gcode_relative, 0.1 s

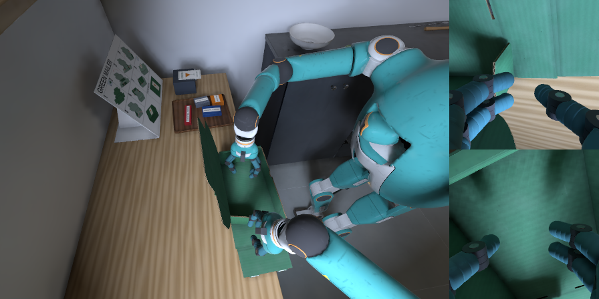R 552 -35 846, 0 15 -99, -95 32 4, 47, tips 0 -32 145, 12 32 147, -12 32 147. L 566 192 900, 23 -32 -92, 22 93 -27, 19, tips 0 19 146, 12 -18 147, -12 -17 147. Base. Camera 671 352 1508, -8 -60 -80, -99 14 0

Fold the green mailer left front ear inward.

T1 G91 G1 X0.0 Y0.5 Z-5.9 A0.0 B0.0 C0.0 S47.1
T2 G91 G1 X0.0 Y0.0 Z0.0 A0.0 B0.0 C0.0 S19.3
